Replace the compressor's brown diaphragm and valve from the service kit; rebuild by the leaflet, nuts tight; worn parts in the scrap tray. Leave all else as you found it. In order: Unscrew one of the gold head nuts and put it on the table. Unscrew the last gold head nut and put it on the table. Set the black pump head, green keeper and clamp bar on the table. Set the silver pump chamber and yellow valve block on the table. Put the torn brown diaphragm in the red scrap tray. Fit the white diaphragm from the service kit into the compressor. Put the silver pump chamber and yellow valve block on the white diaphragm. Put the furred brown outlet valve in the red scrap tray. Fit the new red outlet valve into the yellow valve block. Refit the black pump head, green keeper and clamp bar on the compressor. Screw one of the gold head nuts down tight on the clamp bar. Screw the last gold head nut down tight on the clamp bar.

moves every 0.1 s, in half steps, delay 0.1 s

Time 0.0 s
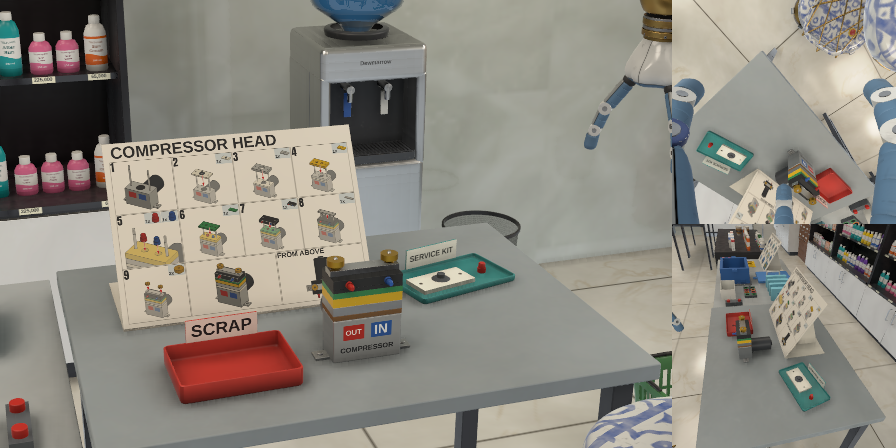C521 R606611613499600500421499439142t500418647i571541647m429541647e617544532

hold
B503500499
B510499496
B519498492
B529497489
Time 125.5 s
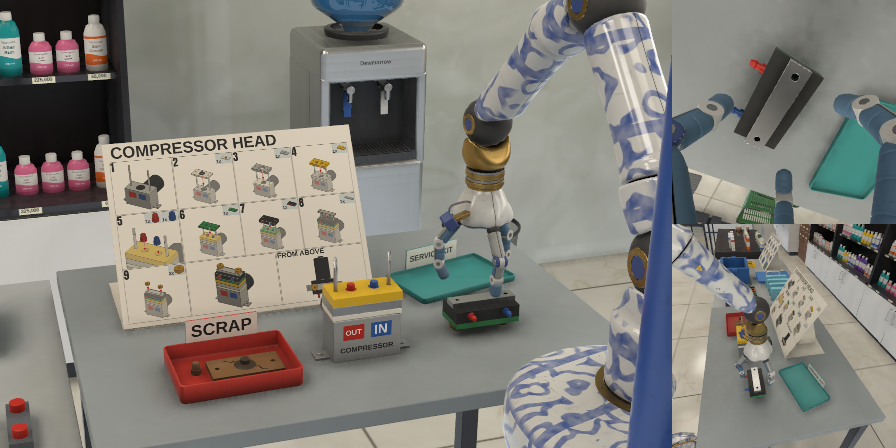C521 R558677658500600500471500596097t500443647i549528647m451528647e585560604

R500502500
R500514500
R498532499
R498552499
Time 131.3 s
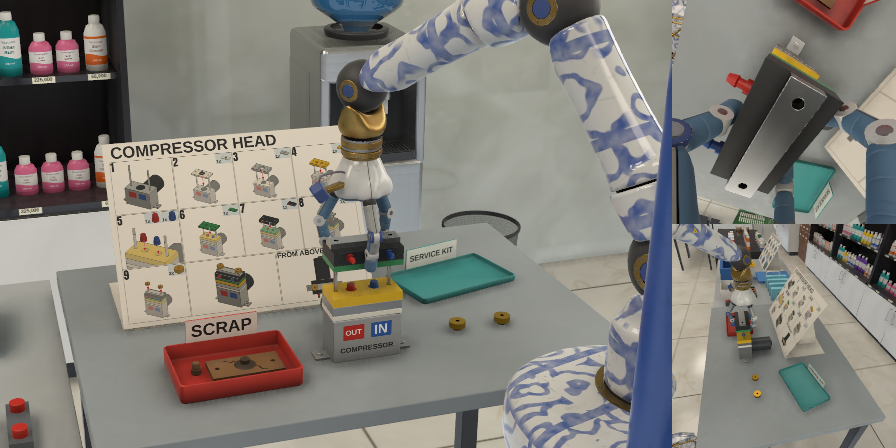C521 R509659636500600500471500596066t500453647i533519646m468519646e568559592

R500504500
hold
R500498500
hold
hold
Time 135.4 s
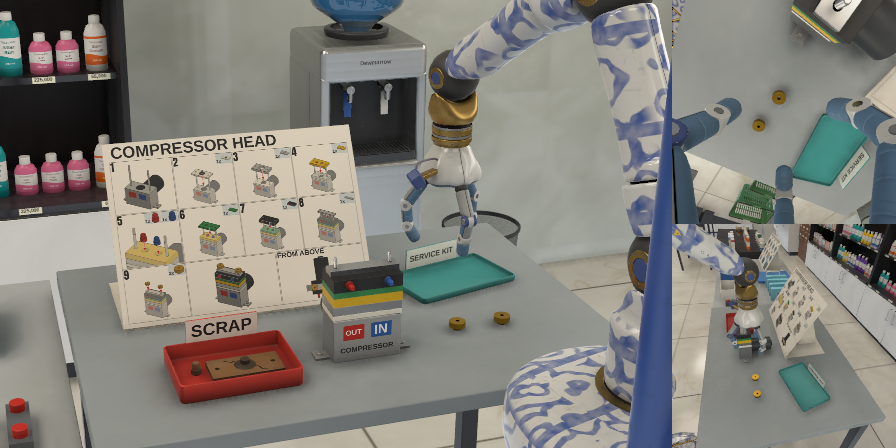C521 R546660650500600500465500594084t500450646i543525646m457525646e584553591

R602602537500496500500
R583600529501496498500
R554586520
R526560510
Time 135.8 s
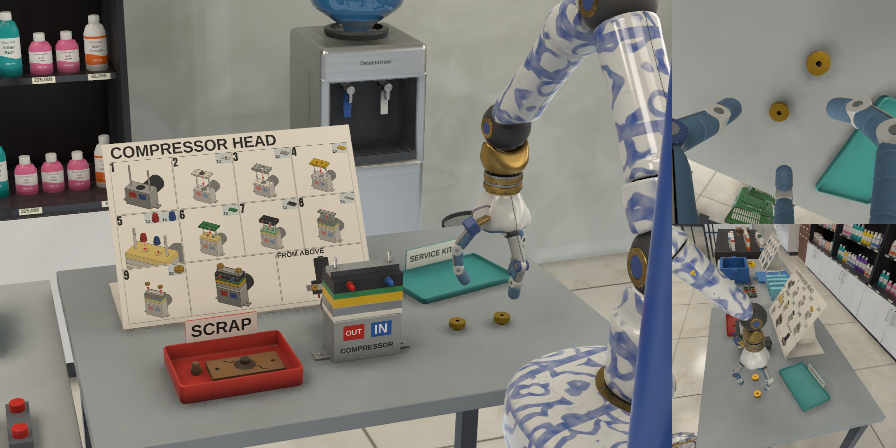C521 R566681657500600499463501593084t500450646i543525646m457525646e588559603

R507534504
R500514500502500501500
R500502500
R500498500
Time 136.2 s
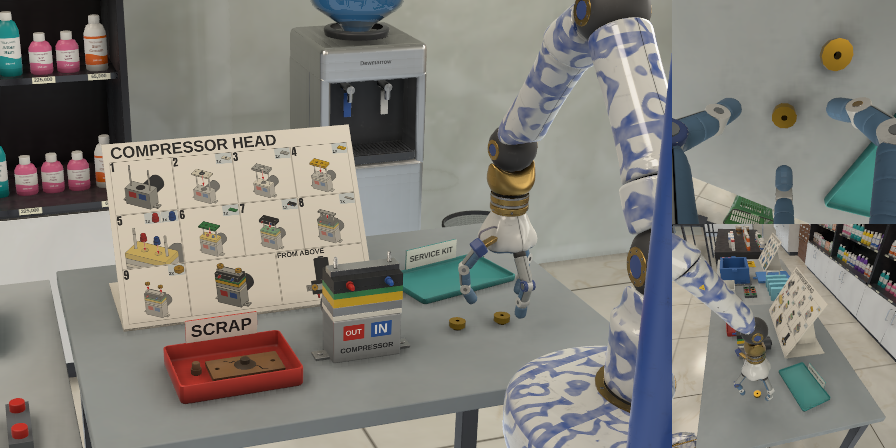C521 R568688658500600500463500593084t500450646i543525646m457525646e588563609

hold
hold
R500500500t500503500i497499500m503498500
R500502500t500508500i493496500m507496500
R500506500t500512500i489494500m510494500
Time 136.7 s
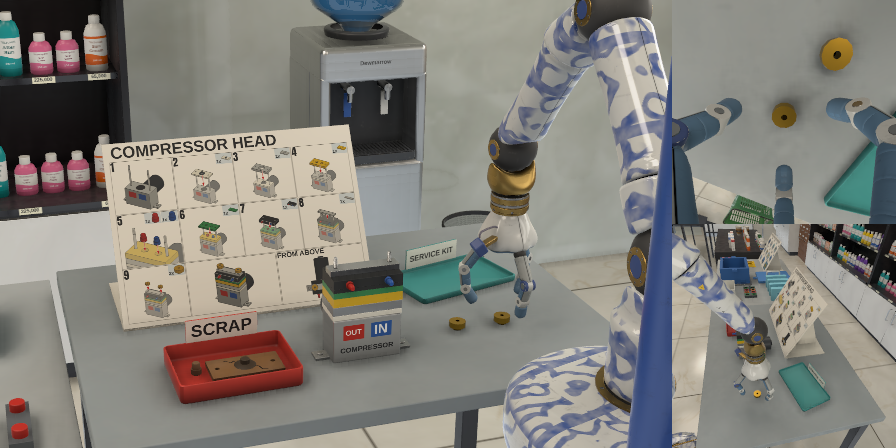C521 R568687658500600500463500593081t500452646i542524646m458525646e588563608

R500510500t500512500i490494500m510494500
R498512499t500512500i490494500m510494500
R498514499t500512500i490494500m510494500
R500516500t500510500i491494500m510494500
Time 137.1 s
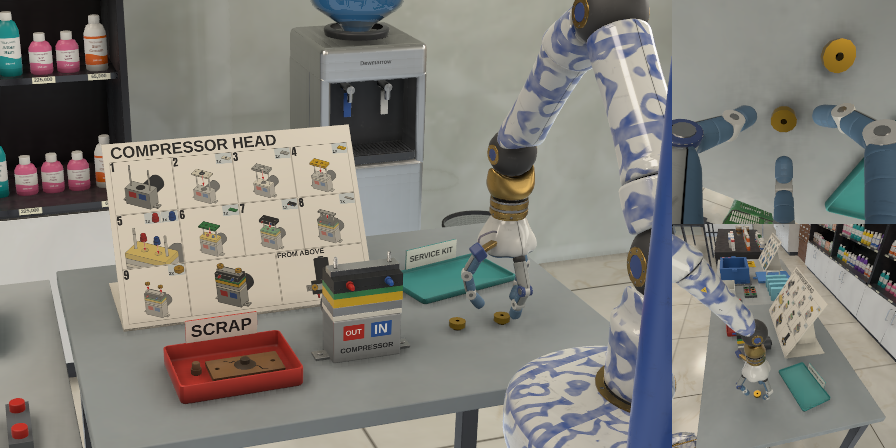C521 R567690658500600500463500593054t500466646i531518646m469518646e588564609

R500518500t500503499i496498499m504497499
R500516500t500501500i499500500m501500500
R500512500i500500501m501500500
R500508500t500505499i495497499m506497499
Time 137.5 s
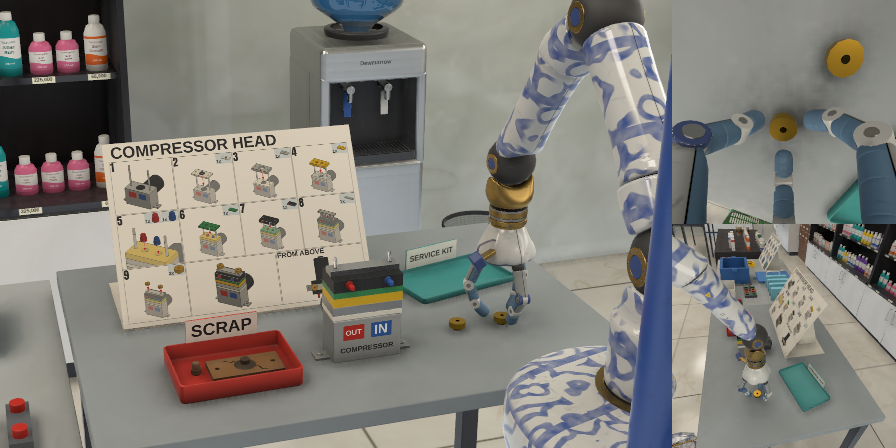C521 R567693658500600500463500593041t500472646i525515646m475514646e587566611

R500508500t500501500i499499500m501499500
R500506500t500501500i498499500m502499500
R500504500t500504499i494496498m506497498
Rt500501500i499499500m501499500
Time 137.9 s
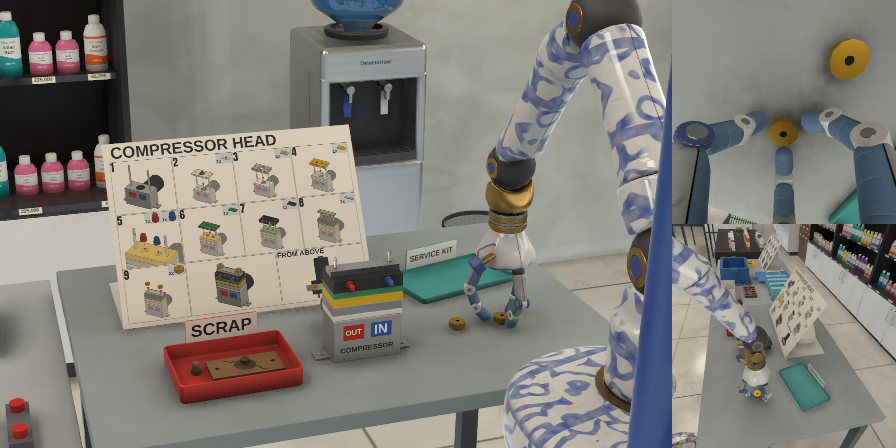C521 R567695658500600500463500593034t500475646i522513646m479513646e587567613

Rt500505499i494496498m506496498
Rt500497501i503502501m497502501
hold
Rt500500501i501501502m499501502
Rt500504501i498499501m502499501
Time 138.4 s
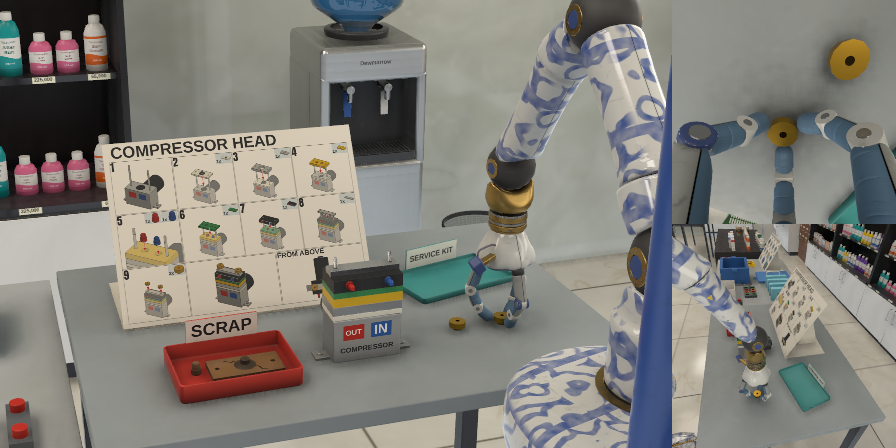C521 R567695658500600500463500593032t500475646i520512646m480512645e587567613

hold
Rt500505500i496497500m504497500
Rt500505500i496498500m504497500
Ri496498500m504497500
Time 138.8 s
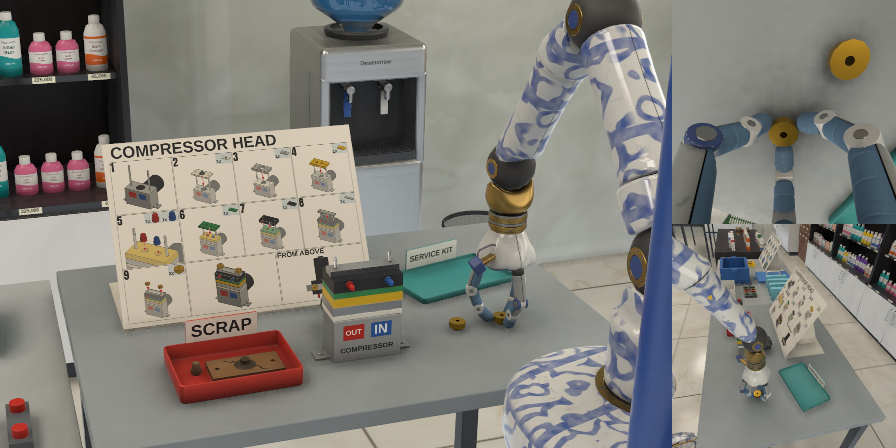C521 R567695658500600500463500593026t500479647i519511647m482511647e587567613

Rt500504498i495497498m504498498
Rt500508496i490494495m509495495
Rt500511494i487492492m513493492
Rm512493493
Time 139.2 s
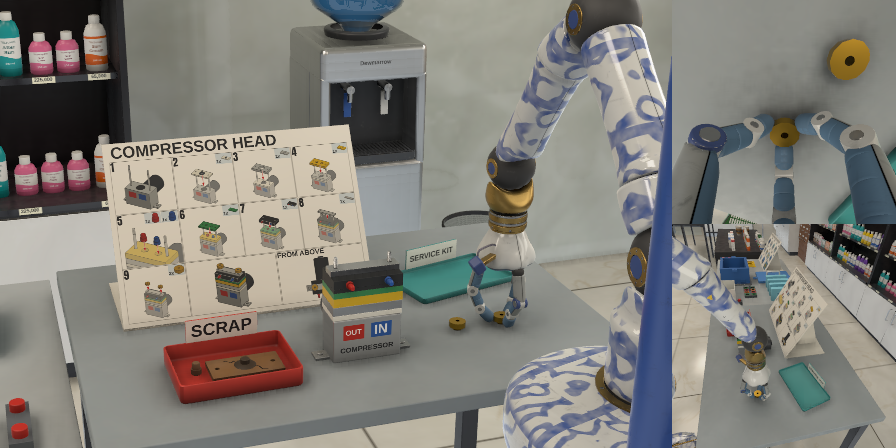C521 R567695658500600500463500593021t500482646i517510647m484509646e587567613

R500496500
R500486500
R497470497500498500500
R482444490
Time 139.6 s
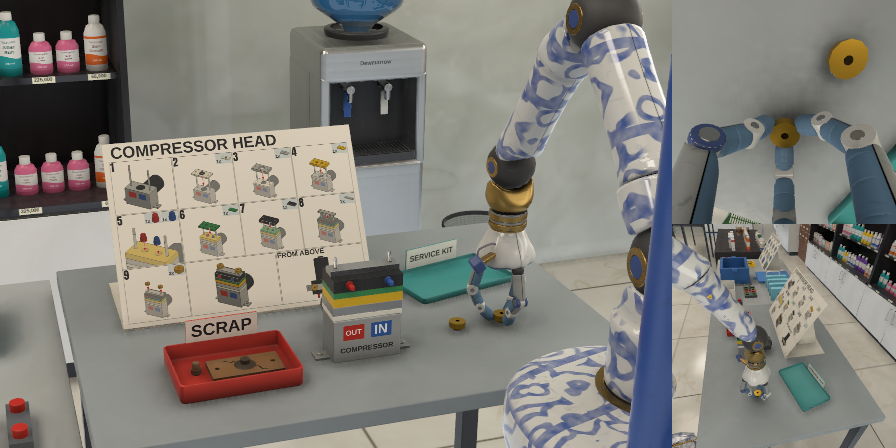C521 R567694658500600500463500593021t500482646i516510646m485509646e587566612

R463420483500498500500
R438408471500498500500
R416404460500496500500
R401402456500494500500
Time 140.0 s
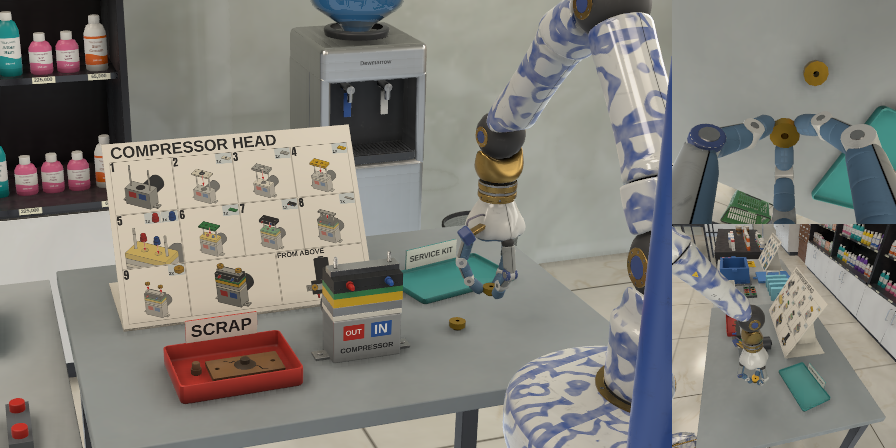C521 R560679654500600500461500592021t500482646i516510646m485509646e586559602

R397402453498494499500
R395404452498494499500
R395410454
R402430456500496500500
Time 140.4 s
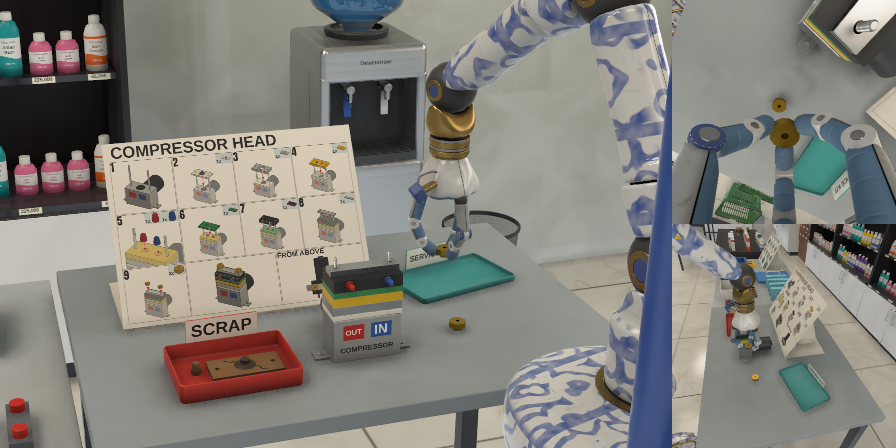C521 R536656643500600501457500590020t500482646i516510646m485509646e581553588

R415456462500496500500
R441486474498496501500
R467510486
R485526493
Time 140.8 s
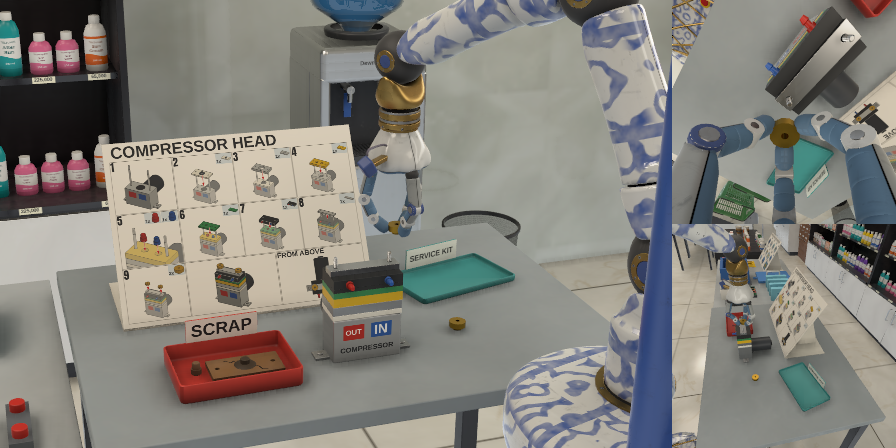C521 R522649637500600500455500589020t500482646i516510646m485509646e578553587

R494528498
R500518500
hold
R502500501
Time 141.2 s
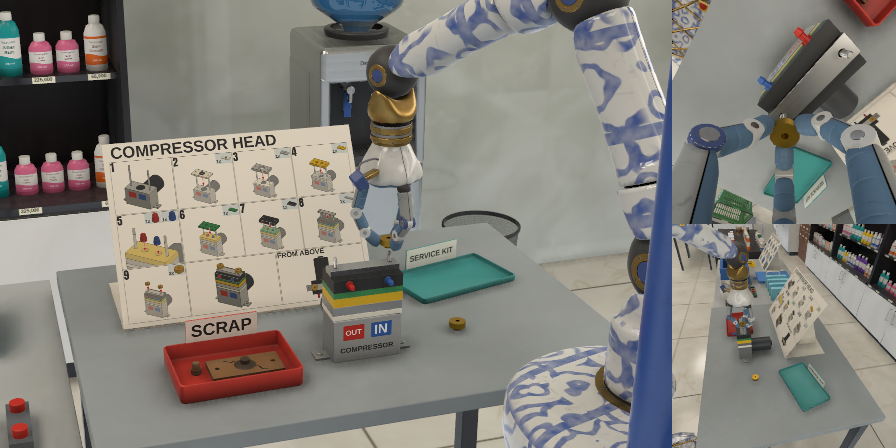C521 R520654636500600499454500589020t500482646i516510646m485509646e576555589

hold
R500500500
R501502498
R501506496
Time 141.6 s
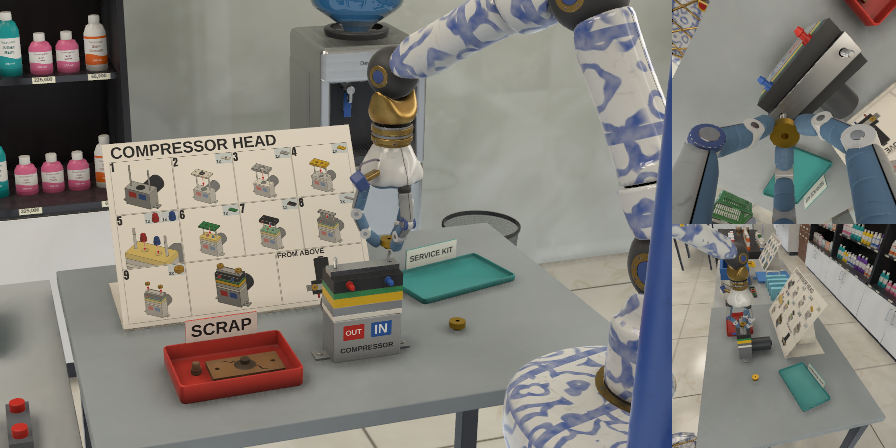C521 R520654636500600500454500589020t500482646i516510646m485509646e576555589

R501508498
R500510500
R500510500
R500510500502500501500
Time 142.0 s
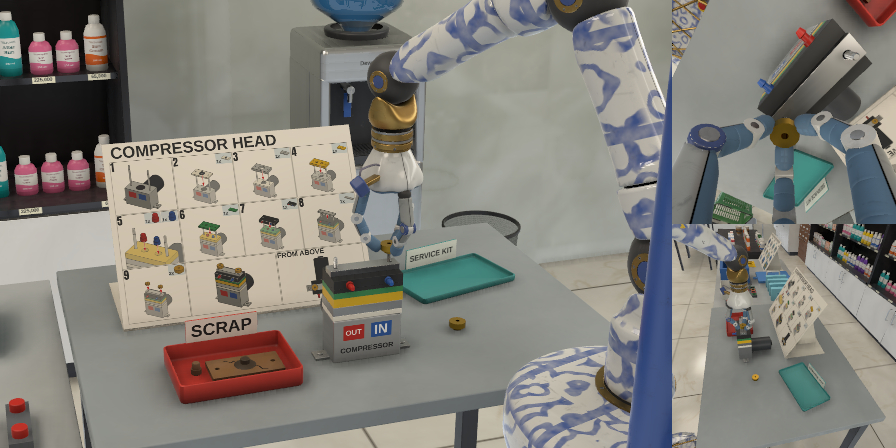C521 R520656636500600500454500589020t500482646i516510646m485509646e575555589

R500510500
R500510500
R500508500
R500508500
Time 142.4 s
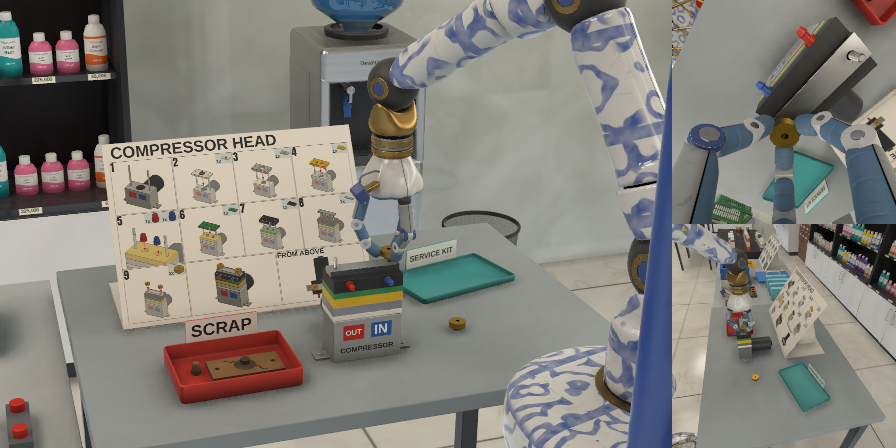C521 R520658636500600500454500589020t500482646i516510646m485509646e575555590

hold
R500498500
Ri489491494m511493495
R500500500
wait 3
R500500500500538500500
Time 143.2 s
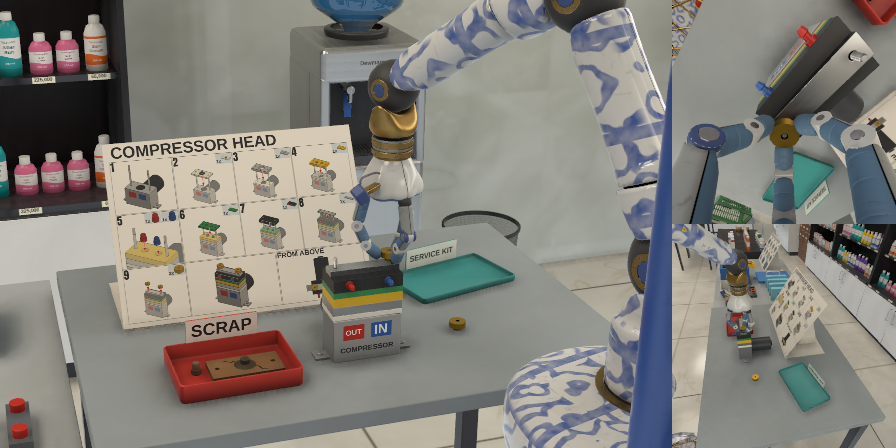C521 R520658636500600500454500589021t500482646i516509646m484509646e575555590

R500500500500576500500t500511495i486491493m513492493
R500500500500594500500t500512495i485491492
R498500499500596500500t500512494
R498500499502598501500
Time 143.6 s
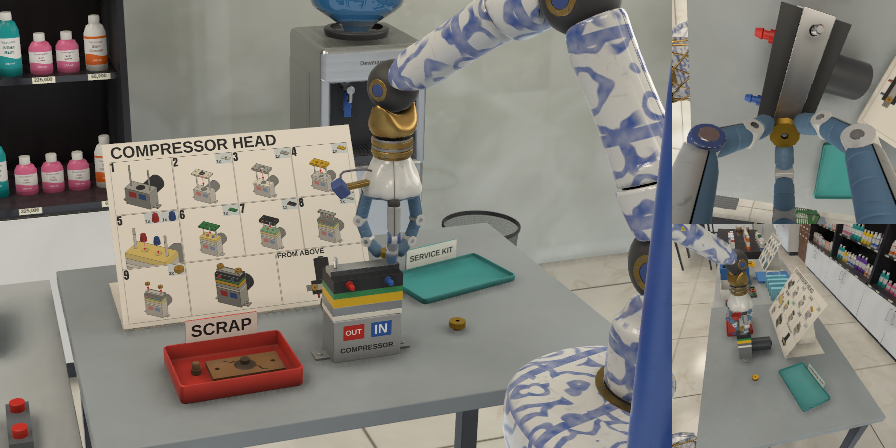C521 R520658636501600500514500599020t500482646i517509646m485509646e572555588

R500500500501590502500
R500500500501558502500
R499500502500522500500
hold
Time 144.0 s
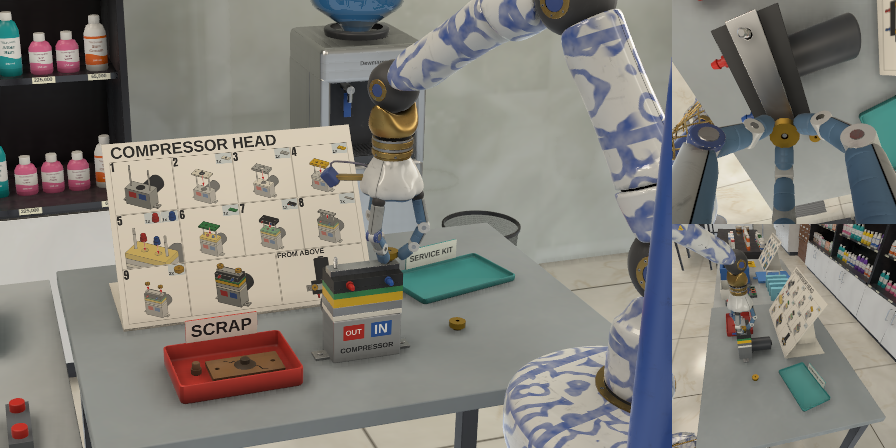C521 R520658635500600500554500584020t500482646i517509646m485509646e571555586

hold
R503498505t500509496i489493494m510494495
R505496510t500503499i496498499m503498499
R508498515t500499500i500501500m499500500
R511498520i501502500m499501500
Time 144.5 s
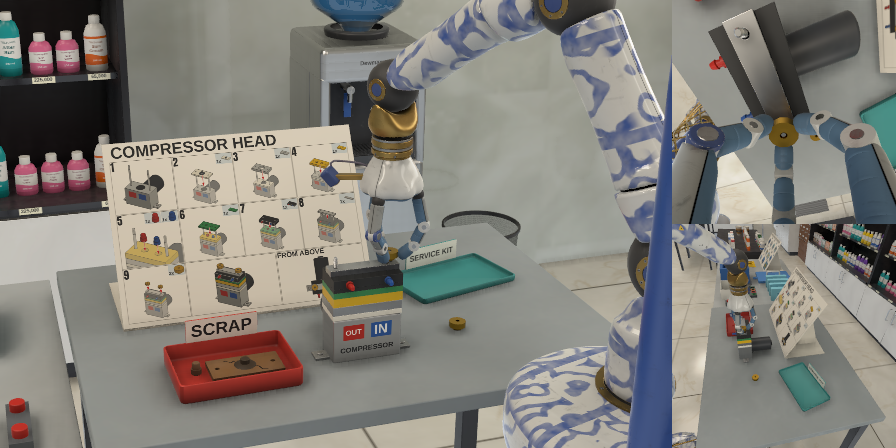C521 R521658636500600500554500584021t500480646i517508646m484508646e571555586

R515500521t500501499i503502500m498502500
R513500525t500504498i504502500m497502500
R508502536t500504497i506503500m494504500
R502502549t500501497i510506501m489506501
